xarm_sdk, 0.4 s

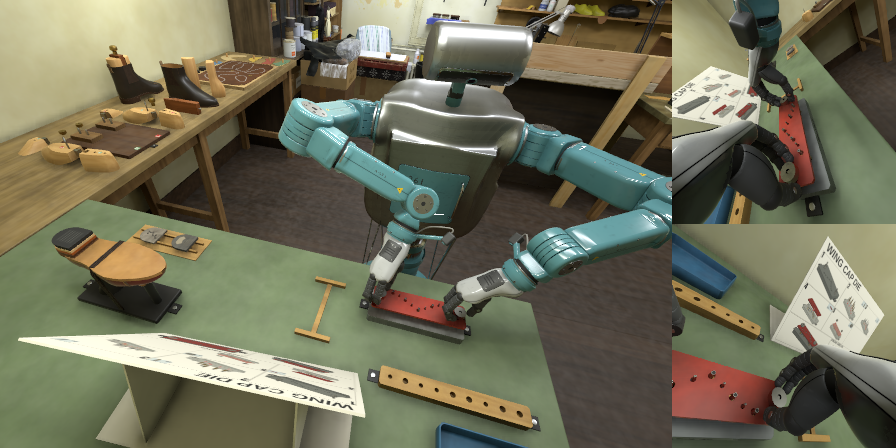R 509 -81 914, 0 0 -100, 89 -45 0, 29, tips 17 24 124, 24 69 125, 7 69 125. L 510 98 914, 0 1 -100, -38 92 1, 27, tips 13 -26 124, 25 -69 125, 6 -69 125. Base. Camera 939 -107 1478, -73 -15 -66, -25 97 6
right.set_servo_cartesian([508.9, -81.1, 914.3, -180.0, 0.2, 62.9])
right.set_gripper_position(261)
right.move_thumb(17.0, 24.2, 124.1)
right.move_index(23.7, 68.7, 125.1)
right.move_middle(6.9, 68.7, 125.1)
left.set_servo_cartesian([509.6, 98.1, 913.9, 179.4, 0.4, -157.5])
left.set_gripper_position(242)
left.move_thumb(13.3, -26.4, 124.2)
left.move_index(24.5, -68.7, 125.4)
left.move_middle(6.4, -68.7, 125.4)
base.move(0.0, 0.0, 0.0)

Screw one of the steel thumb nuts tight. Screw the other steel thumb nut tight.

right.set_servo_cartesian([509.0, -80.8, 914.1, -179.8, -0.2, 97.9])
right.set_gripper_position(259)
right.move_thumb(15.1, 24.7, 124.2)
right.move_index(23.7, 68.9, 125.1)
right.move_middle(6.8, 69.0, 125.1)
left.set_servo_cartesian([509.6, 97.5, 914.6, 179.4, 0.0, -122.3])
left.set_gripper_position(252)
left.move_thumb(14.9, -25.0, 124.2)
left.move_index(23.5, -68.7, 125.4)
left.move_middle(6.4, -68.0, 125.2)
base.move(0.0, 0.2, 0.0)
